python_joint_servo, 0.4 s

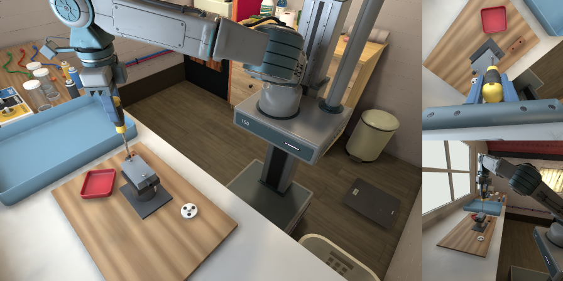R joints -25 64 -96 75 66 102 168, 611 -143 297, 1 0 -100, -67 -75 -1, 29. Torso joints 529. Camera 793 328 616, -54 -50 -67, -68 74 0
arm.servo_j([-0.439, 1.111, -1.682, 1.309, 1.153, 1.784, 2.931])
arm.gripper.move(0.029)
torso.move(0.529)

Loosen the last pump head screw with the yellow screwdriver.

arm.servo_j([-0.443, 1.118, -1.675, 1.319, 1.157, 1.772, 2.927])
arm.gripper.move(0.020)
